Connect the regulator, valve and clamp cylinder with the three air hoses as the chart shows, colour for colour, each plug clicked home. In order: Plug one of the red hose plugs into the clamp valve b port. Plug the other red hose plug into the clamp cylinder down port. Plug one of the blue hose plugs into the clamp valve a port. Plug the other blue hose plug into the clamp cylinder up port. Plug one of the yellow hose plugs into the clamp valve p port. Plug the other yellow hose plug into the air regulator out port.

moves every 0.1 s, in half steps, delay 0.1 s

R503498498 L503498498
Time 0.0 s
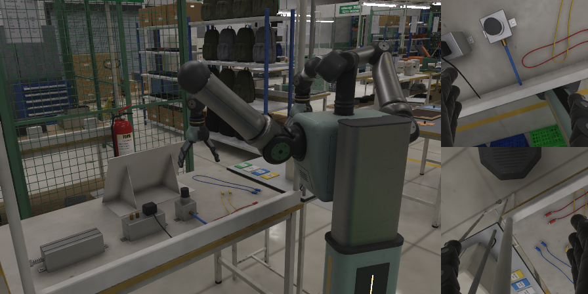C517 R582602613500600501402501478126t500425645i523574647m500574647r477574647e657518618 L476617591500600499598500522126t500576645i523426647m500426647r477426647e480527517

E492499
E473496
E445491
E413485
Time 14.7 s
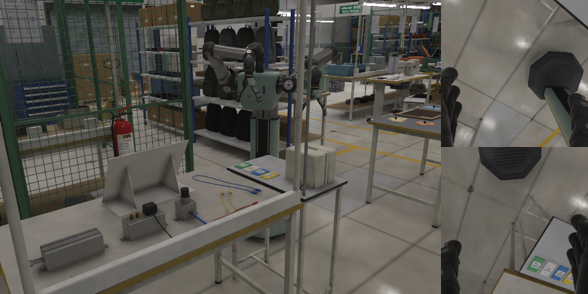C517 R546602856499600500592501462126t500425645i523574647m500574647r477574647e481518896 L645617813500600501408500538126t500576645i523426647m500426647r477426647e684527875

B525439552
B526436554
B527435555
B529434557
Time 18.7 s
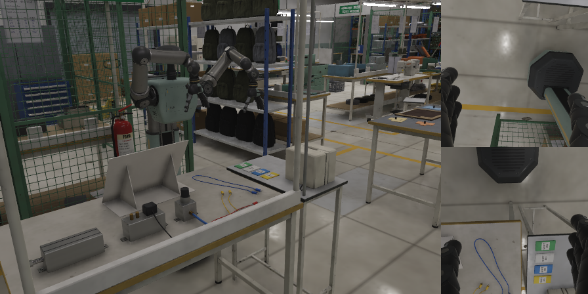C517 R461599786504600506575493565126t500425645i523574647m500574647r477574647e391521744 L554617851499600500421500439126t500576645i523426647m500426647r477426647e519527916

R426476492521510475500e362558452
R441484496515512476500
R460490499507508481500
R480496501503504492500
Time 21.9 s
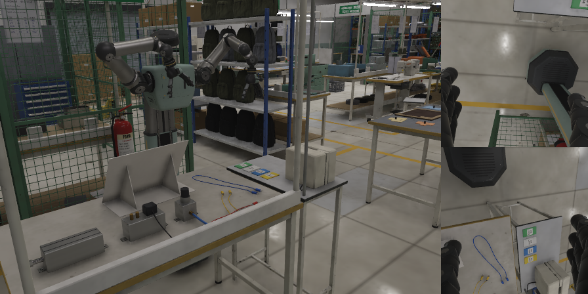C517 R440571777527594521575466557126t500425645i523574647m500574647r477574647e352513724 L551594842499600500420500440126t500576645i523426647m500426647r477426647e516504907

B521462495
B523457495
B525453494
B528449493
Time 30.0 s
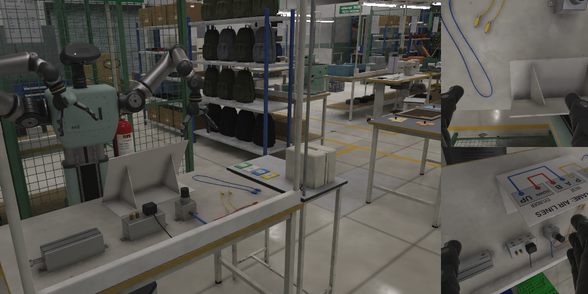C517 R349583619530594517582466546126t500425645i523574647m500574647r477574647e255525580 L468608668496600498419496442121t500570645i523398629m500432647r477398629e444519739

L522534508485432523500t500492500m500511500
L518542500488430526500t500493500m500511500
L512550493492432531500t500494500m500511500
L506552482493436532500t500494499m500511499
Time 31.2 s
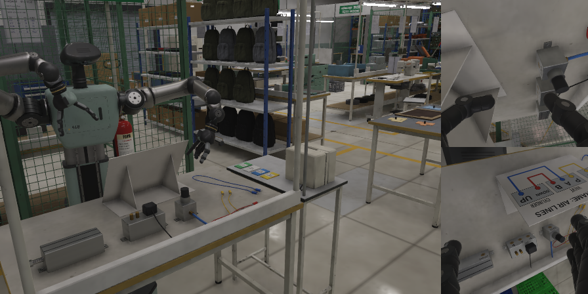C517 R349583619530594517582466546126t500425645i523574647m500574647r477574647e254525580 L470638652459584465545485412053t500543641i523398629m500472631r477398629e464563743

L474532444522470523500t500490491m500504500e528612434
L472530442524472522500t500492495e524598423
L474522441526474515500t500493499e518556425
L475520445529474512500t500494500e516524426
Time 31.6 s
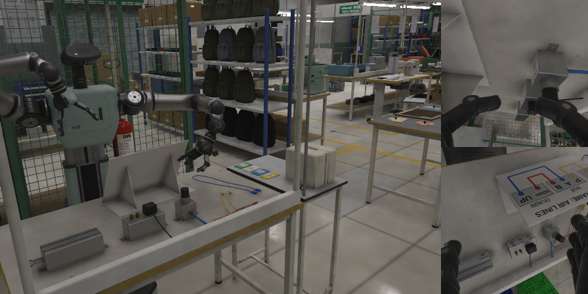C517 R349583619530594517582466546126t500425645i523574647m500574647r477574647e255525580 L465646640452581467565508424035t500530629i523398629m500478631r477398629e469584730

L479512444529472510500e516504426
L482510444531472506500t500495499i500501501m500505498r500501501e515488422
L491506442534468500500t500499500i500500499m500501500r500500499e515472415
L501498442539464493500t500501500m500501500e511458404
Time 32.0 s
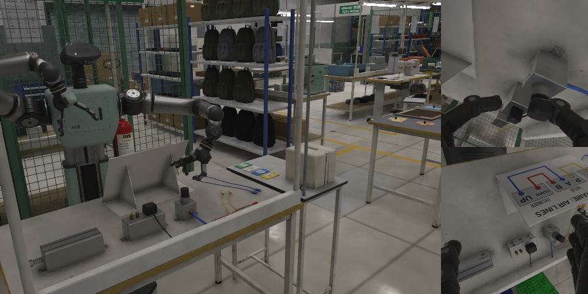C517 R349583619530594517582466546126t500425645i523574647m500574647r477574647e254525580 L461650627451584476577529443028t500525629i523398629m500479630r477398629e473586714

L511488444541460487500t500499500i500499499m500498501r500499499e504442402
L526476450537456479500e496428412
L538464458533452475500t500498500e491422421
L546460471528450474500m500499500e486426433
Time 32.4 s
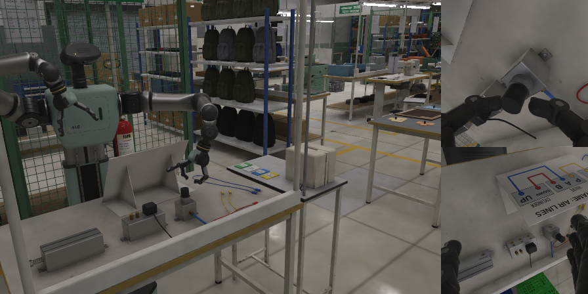C517 R349584618530594517582466546126t500425645i523574647m500574647r477574647e255525580 L464649615464593489592533479027t500524629i523397628m500480631r477397628e474574694

L551468483522446476500e485436455
L557492499513434484500e492454491
L557514512504424492500e500472521
L555526522497420497500e506498542
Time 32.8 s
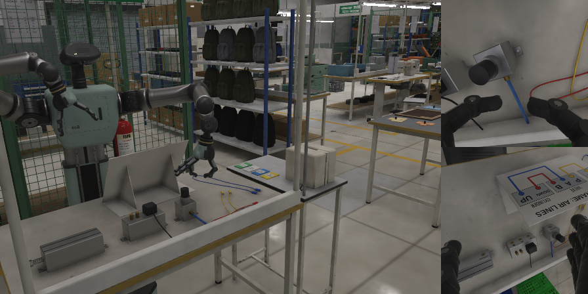C517 R348584618530594517582466546126t500425645i523574647m500574647r477574647e255525580 L476643611482598494595519525026t500523629i523397629m500479631r477397629e472560686

L555532525496418498500
L553532523496418498500
L553532523496418498500
L552530522496418495500
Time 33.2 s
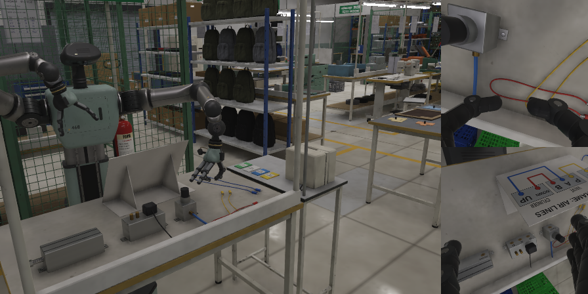C517 R349583619530594517582466546126t500425645i523574647m500574647r477574647e254525580 L489650615491598484563518575026t500523629i523397629m500479631r477397629e474563696

L553530523496416495500
L552530524496418495500
L553532526499418496500e501512504
L553530523499418496500e501508492
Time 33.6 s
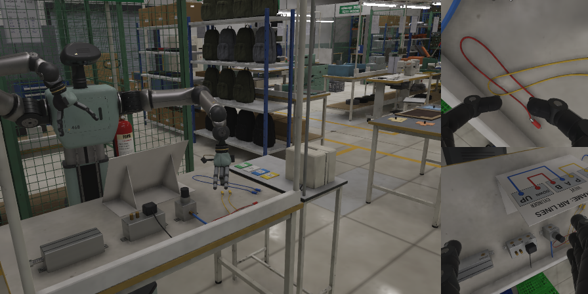C517 R349583619530594517582466546126t500425645i523574647m500574647r477574647e254525580 L501657620505598480508519598026t500523629i523397629m500479631r477397629e474569702

L553530523500418494500
L553530523500418494500
L552530524500418494500
L552530524502418496500
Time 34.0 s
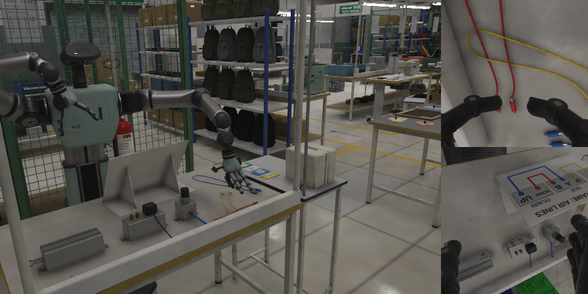C517 R349584619530594517582466546126t500425645i523574647m500574647r477574647e255525580 L514665625518598488449519584026t500523629i523397629m500479631r477397629e475571699

L551530523502420496500
L546526521502428496500e493518435
L538522520503438497500
L527512514503454497500
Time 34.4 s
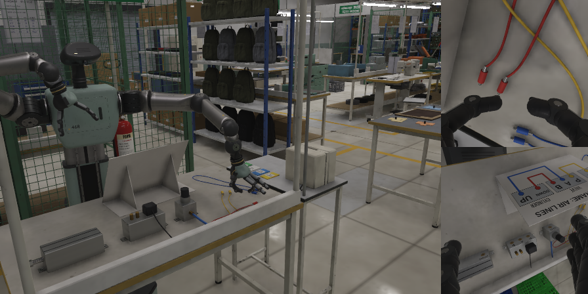C517 R349584619530594517582466546126t500425645i523574647m500574647r477574647e255525580 L526672631523597503411520542026t500523629i523397629m500479631r477397629e473576688

L515506508500472497500
L505500506500488497500
hold
hold
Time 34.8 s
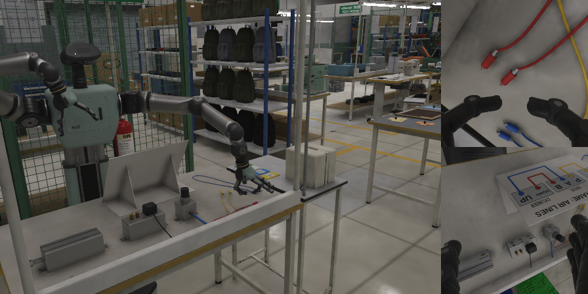C517 R349584619530594517582466546126t500425645i523574647m500574647r477574647e254525580 L530674633523597509404521519026t500523629i523397629m500479631r477397629e472579681

hold
L497498500
hold
L496496501
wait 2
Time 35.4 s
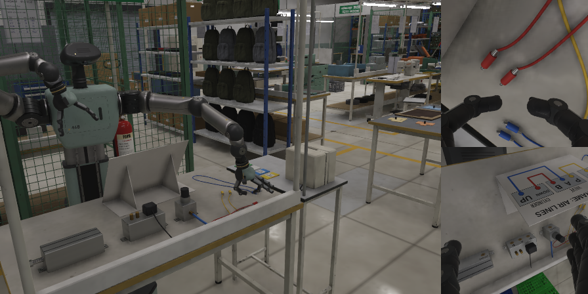C517 R349584619530594517582466546126t500425645i523574647m500574647r477574647e254525580 L530674633523597510404521520026t500523629i523397629m500479631r477397629e472579681

hold
L508508501t500503500m500497500
L520522502500498500500
L522536498m500497500
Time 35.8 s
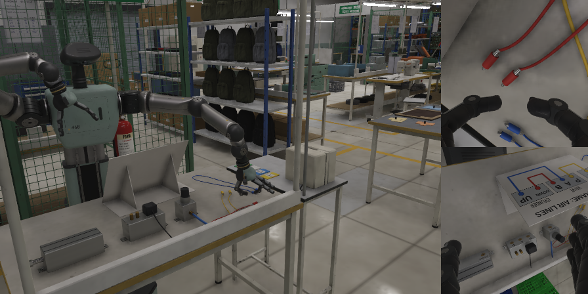C517 R349583619530594517582466546126t500425645i523574647m500574647r477574647e254525580 L532676633523597510404521519028t500524629i523397629m500478631r477397629e472579680

L519542492
L512536493
L503528495
L499522496
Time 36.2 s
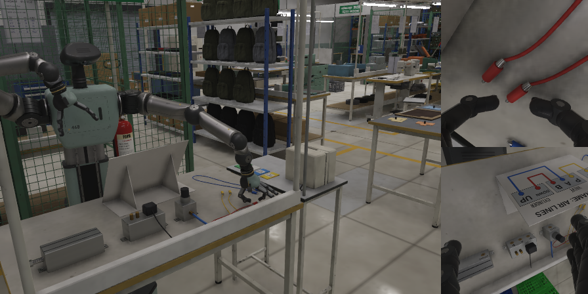C517 R349583619530594517582466546126t500425645i523574647m500574647r477574647e255525580 L536684632523597510404521518032t500526629i523400631m500476631r477397629e468586671

L496520495i500497497
L496510495i500496497
Lt500501501
hold
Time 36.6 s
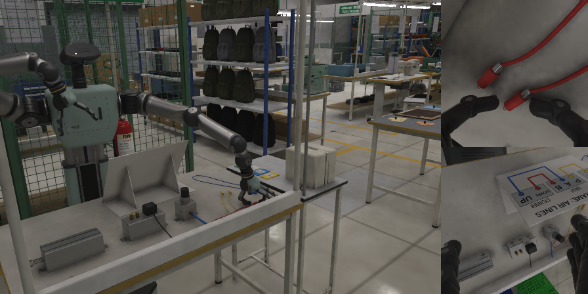C517 R348583619530594517582466546126t500425645i523574647m500574647r477574647e255525580 L536687632523597510404521517032t500525628i523400631m500476631r477397629e466589669

Li500495496
Lt500499501i500496497m500502500
L492506496500502503500t500496501i500497498m500505500
L486506499502502506500
L483510501503502510500t500496501m500505500
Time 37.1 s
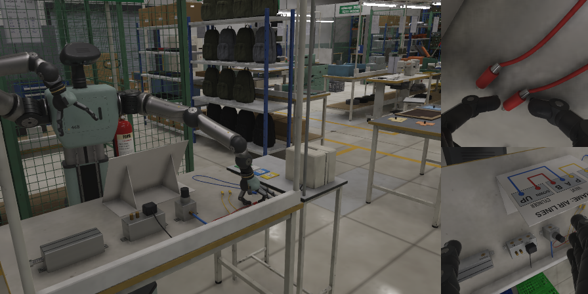C517 R348583619530594517582466546126t500425645i523574647m500574647r477574647e255525580 L535687632521597510403520517027t500523628i523398630m500478631r477397629e466589668

L484510500502502512500t500497501m500505500e464532442
L490512501501500510500m500505500
L494508500501500510500t500499502i500499499m500505500e465540461
L495500497502502509500m500505500e474536478
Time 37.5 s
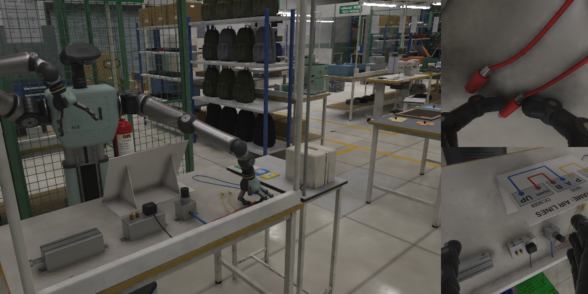C517 R348584619530594517582466546126t500425645i523574647m500574647r477574647e255525580 L533688632513599511402511518015t500517627i523398630m500484631r477397629e460594659

L495498497504502505500t500499502m500505500
Lt500498501m500500499e495508497
Lt500500501m500499500
Lt500500499i500499499m500503498r500501501
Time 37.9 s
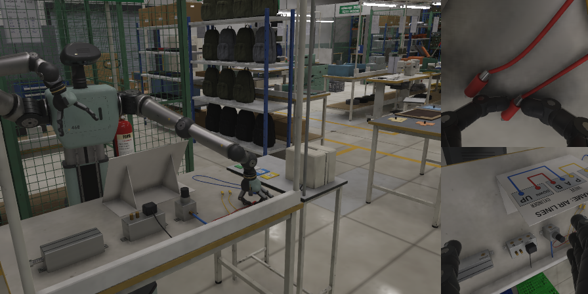C517 R349584619530594517582466546126t500425645i523574647m500574647r477574647e254525580 L533688632509599512402507519011t500516628i523399631m500487631r477397629e457598656

Lt500498499i500502501m500507497r500506505
L495500504t500497498i500505504m500510495
Li500507506m500507497r500506505
Lt500496499i500506504m500506498r500506505
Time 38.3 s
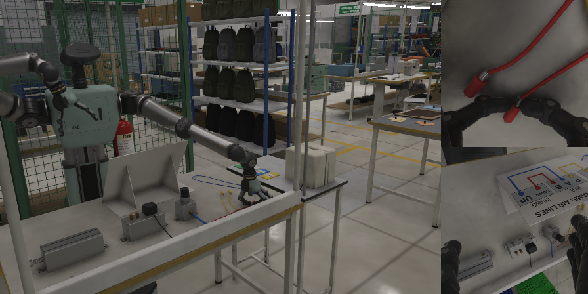C517 R349583619530594517582466546126t500425645i523574647m500574647r477574647e254525580 L533688632509599512402507519007t500515627i523404635m500490629r477402633e457599655

Li500505504m500504499r500506505
L495494504t500494498i500504503m500507497r500507505
L495478504t500490495i500505503m500514492e509476505
L494462505i500504503m500515491r500504503e522450510
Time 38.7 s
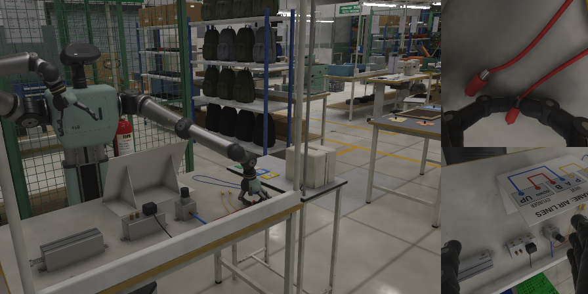C517 R349584619530594517582466546126t500425645i523574647m500574647r477574647e254525580 L533688632510599513402507519006t500514628i523407637m500490630r477409638e457599655

L487456506500502500500t500495497i500503502m500509495r500505503e533434527
L478456505500504500500i500504503m500507496r500505503e541428549
L473454505499506498500t500494498i500502501m500510495r500502501e547436568
L464460504497512497500r500502501
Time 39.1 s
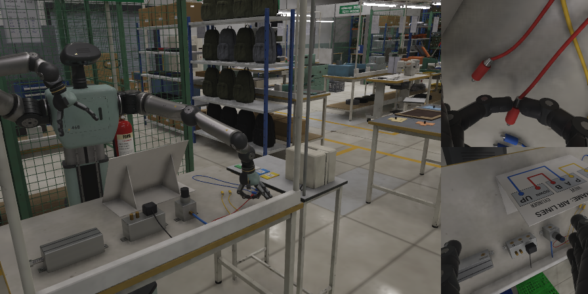C517 R349583619530594517582466546126t500425645i523574647m500574647r477574647e254525580 L531679632511599512403508521005t500514628i523412641m500491630r477414642e464585662

L456472503497516497500i500499499r500502501
L450476500497516497500i500497498
L449476498497516497500t500494497m500511494r500503501
L445474499496518495500r500503501
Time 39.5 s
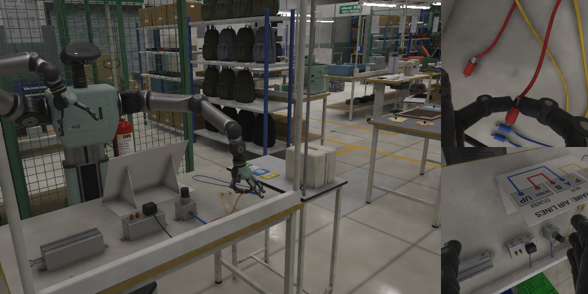C517 R349583619530594517582466546126t500425645i523574647m500574647r477574647e254525580 L522673632515599508406512531005t500514629i523415643m500491630r477416643e472575681

L426468502495526494500
L408458502494532492500r500504502
L390450503491538492500
L379448502489542493500t500492495m500513492e500482571
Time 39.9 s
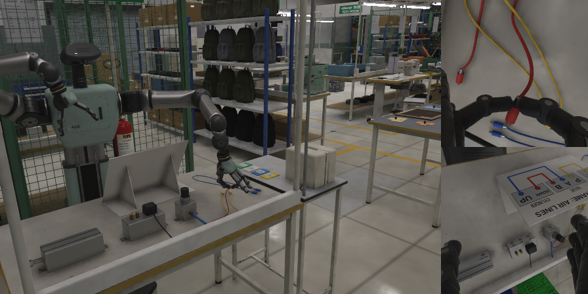C517 R349583619530594517582466546126t500425645i523574647m500574647r477574647e254525580 L506665632522598500415519549005t500514629i523414642m500491631r477420644e474571697

L375446500489544493500t500490494m500515490
L377448496489546493500t500489494m500517489
L374454490488550495500t500488493m500519487
L374462483486556496500t500487491m500521485
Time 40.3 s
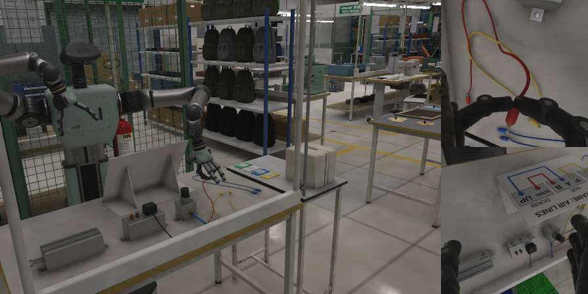C517 R349583619530594517582466546126t500425645i523574647m500574647r477574647e254525580 L479653631525595483438529573004t500513629i523414642m500491630r477422645e474569712

L373472471486564499500
L375484456486572502500
L383498442487578503500t500487492
L390510431485582504500
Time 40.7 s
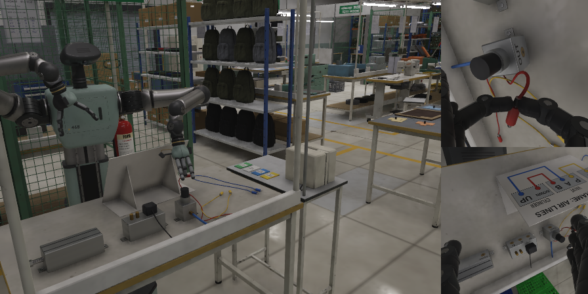C517 R349583619530594517582466546126t500425645i523574647m500574647r477574647e255525580 L452648623513592463480539590004t500513628i523414642m500491630r477422645e473569716

L399522423487582506500e505506454
L402530418488584507500e505508428
L401534419489580509500e502512412
L396538426491574508500e499516399
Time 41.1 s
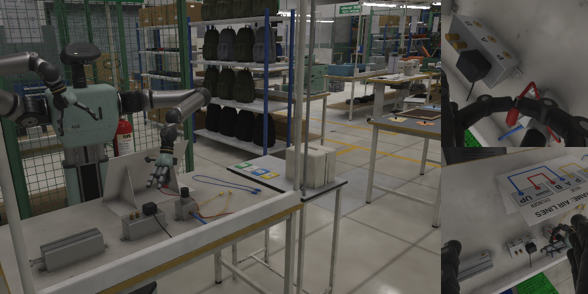C517 R349583619530594517582466546126t500425645i523574647m500574647r477574647e255525580 L430653606483588456533547582004t500513629i523414642m500491630r477422645e475571705

L392538437490562506500e489520397
L384540449488550505500e482526400
L384542467490532503500e479532413
L383544478488520502500
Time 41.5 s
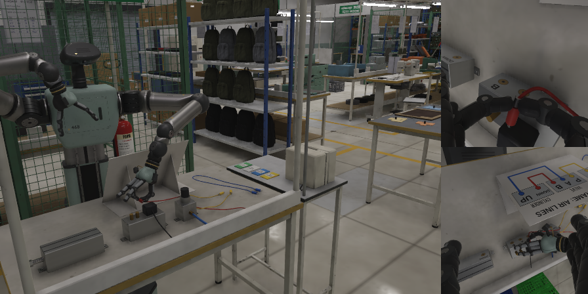C517 R349583618530594517582466546126t500425645i523574647m500574647r477574647e255525580 L406662593462584462561554558004t500513629i523414642m500491630r477422645e473575683

L414552488490510501500
L453556490
L484556493
L499546496498500501500t500489493m500519488r500501500
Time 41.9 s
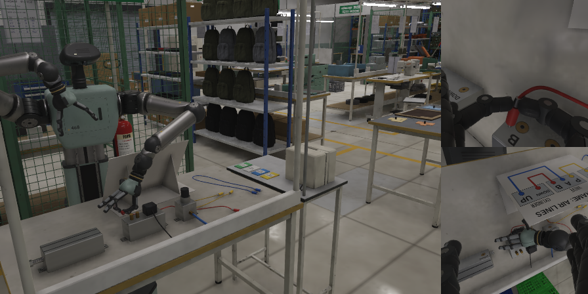C517 R348583619530594517582466546126t500425645i523574647m500574647r477574647e254525580 L390674590459582461565557551004t500513629i523414642m500491630r477422645e468584670

L503528497t500492496i500498499m500513493r500502501
Lt500494497m500511494
L500500503
Lr500500499
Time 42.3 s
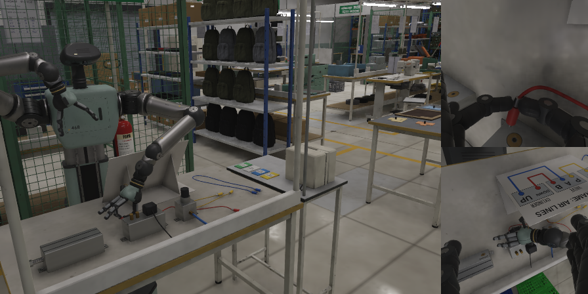C517 R349584619530594517582466546126t500425645i523574647m500574647r477574647e254525580 L390679589458582460564557551004t500513629i523413641m500491631r477423646e467588669

Lr500499499
hold
Lt500494497
L501498502
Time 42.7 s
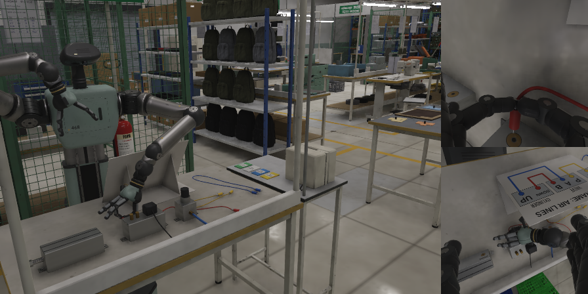C517 R349584619530594517582466546126t500425645i523574647m500574647r477574647e254525580 L391679590459582460564557551001t500512629i523412641m500493630r477423645e467588669

hold
L500498503m500510495
hold
hold
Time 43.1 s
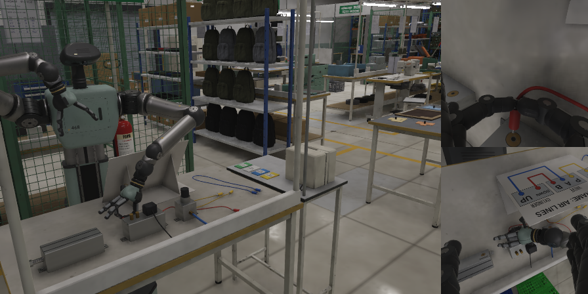C517 R349584619530594517582466546126t500425645i523574647m500574647r477574647e254525580 L391679590459582460564557551001t500512629i523412641m500493630r477423645e467588670

L503500495507504505500
L510500487513510510500
L514498483516512513500e490486472
L514498483516512513500
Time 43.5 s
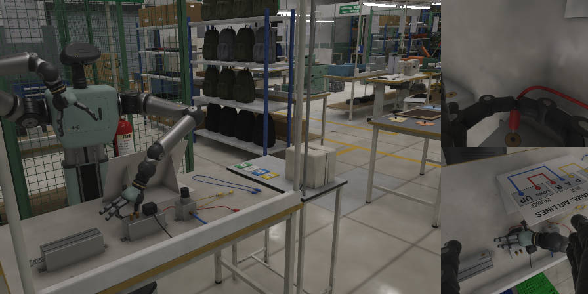C517 R349583619530594517582466546126t500425645i523574647m500574647r477574647e254525580 L392679588453582467564557551001t500512629i523412641m500493631r477423645e466588668

L513498484511508509500
L511498485
L511498488
L509496489
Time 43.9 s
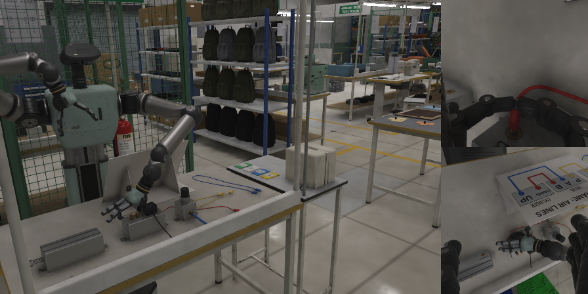C517 R349584618530594517582466546126t500425645i523574647m500574647r477574647e254525580 L395679584447581475563558552001t500512629i523412641m500493631r477423645e465586663

L512494487t500492496i500499499m500511493
L516494482t500491495m500513491
L519494479499498498500t500489493m500516489
L519494476t500488492i500502501m500518487
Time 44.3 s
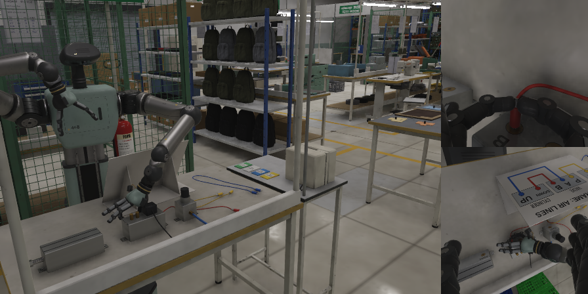C517 R348583619530594517582466546126t500425645i523574647m500574647r477574647e254525580 L396679583446581476563557552001t500512629i523412640m500493631r477423645e464586662

L518492477t500487491i500504502m500519485
Lt500486490m500521484
Li500504502
Li500504502
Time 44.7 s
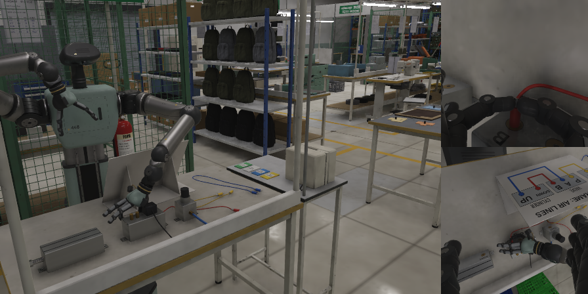C517 R348583619530594517582466546126t500425645i523574647m500574647r477574647e255525580 L397679583447581475563557552001t500512630i523415642m500493631r477423645e464586662

Li500504502
L511494488
L505496493i500503501
L502498499
L497500503i500503501
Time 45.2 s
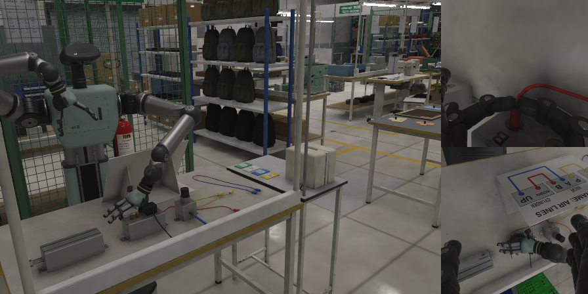C517 R348584619530594517582466546126t500425645i523574647m500574647r477574647e255525580 L396679583448581475563557552001t500512630i523420644m500494631r477423645e464586662

L498500504
L498498504
Lt500488493i500502501m500517488
Lt500492495i500502501m500512492r500501501
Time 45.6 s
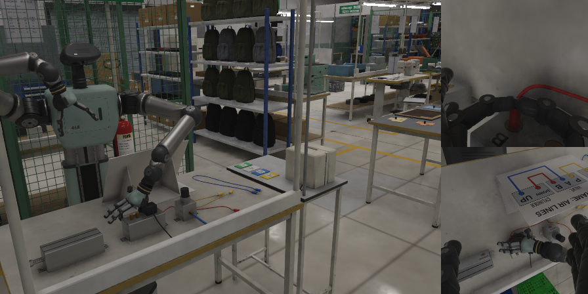C517 R349584618530594517582466546126t500425645i523574647m500574647r477574647e255525580 L396679583448581474563557552000t500512629i523422645m500493631r477423645e464586663

Lr500501500
L498498501t500497497i500494497m500506495r500494497
Lt500505500i500484491m500494498r500486492
Lt500511500i500481489m500486499r500477486
L501500502t500512501i500480487m500485500
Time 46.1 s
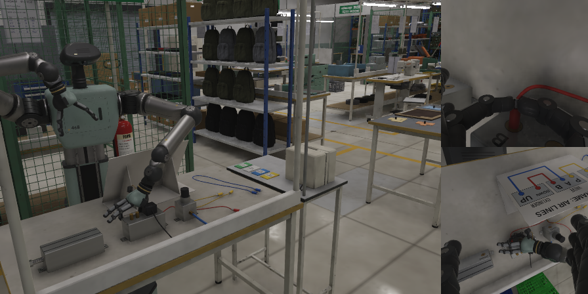C517 R348584619530594517582466546126t500425645i523574647m500574647r477574647e254525580 L396679583447581475563557552003t500513629i523415641m500492630r477415641e464586662

Lt500509500i500486490r500487490
L503498503m500495501r500493495
L508484506t500501499m500499500
L515468511
